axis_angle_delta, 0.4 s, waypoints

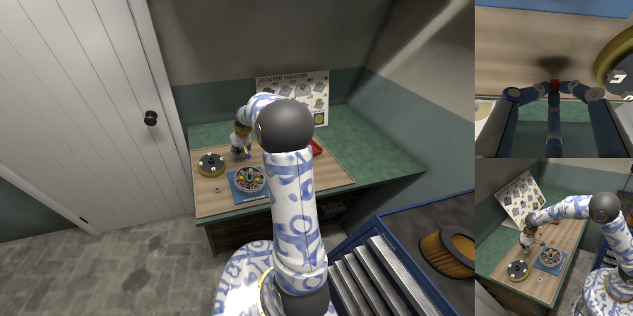R 617 50 60, 33 5 -94, 32 93 16, 6, tips 0 -13 146, 13 8 146, -5 3 145. Base. Head -8 47. Camera 20 140 645, 68 -10 -73, -14 -99 0

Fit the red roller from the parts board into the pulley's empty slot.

position: -7.2 -0.4 5.5; rotation: 0.00 0.04 1.00 10.3; gripper: 0.0; thumb: 0.0 0.7 -0.3; index: -0.9 -0.7 -0.5; middle: 0.3 -0.2 -0.2
base: 0.0 0.0 0.0
head: -0.1 0.0
